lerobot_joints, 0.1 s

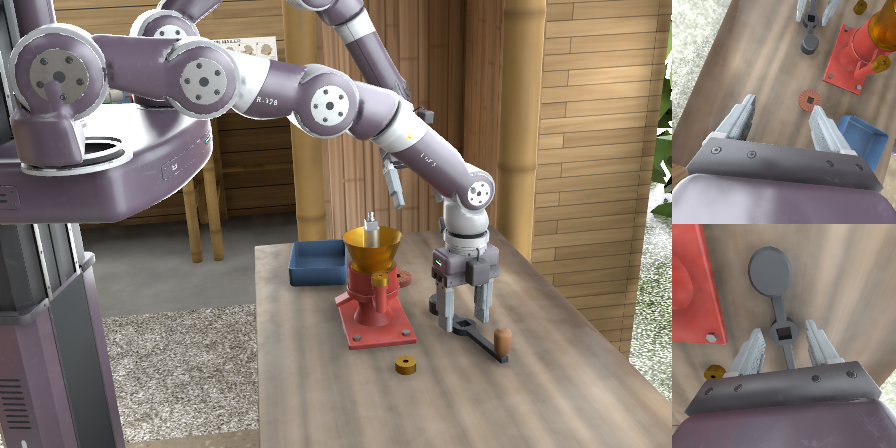R joints -23 97 -4 38 1 49 86, 559 23 23, -1 1 -100, 90 44 0, 58. L joints 29 45 43 62 52 47 42, 498 285 144, 23 -52 -82, -92 -39 -1, 76. Torso joints 841. Base. Camera 453 -956 552, -9 93 -35, 100 8 -5
{"right_j1.pos": -22.7, "right_j2.pos": 97.1, "right_j3.pos": -3.5, "right_j4.pos": 37.7, "right_j5.pos": 0.6, "right_j6.pos": 48.7, "right_j7.pos": 85.9, "right_grip.pos": 61, "left_j1.pos": 28.8, "left_j2.pos": 45.3, "left_j3.pos": 43.1, "left_j4.pos": 61.7, "left_j5.pos": 51.8, "left_j6.pos": 46.6, "left_j7.pos": 41.7, "left_grip.pos": 81, "t1.pos": 841.5, "forward.pos": 0.0, "left.pos": 0.0, "turn_left.pos": 0.0}

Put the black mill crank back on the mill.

{"right_j1.pos": -22.8, "right_j2.pos": 98.8, "right_j3.pos": -3.9, "right_j4.pos": 36.1, "right_j5.pos": 0.6, "right_j6.pos": 48.8, "right_j7.pos": 86.0, "right_grip.pos": 61, "left_j1.pos": 28.9, "left_j2.pos": 45.3, "left_j3.pos": 43.1, "left_j4.pos": 61.7, "left_j5.pos": 51.8, "left_j6.pos": 46.6, "left_j7.pos": 41.6, "left_grip.pos": 81, "t1.pos": 841.6, "forward.pos": 0.1, "left.pos": 0.0, "turn_left.pos": 0.0}
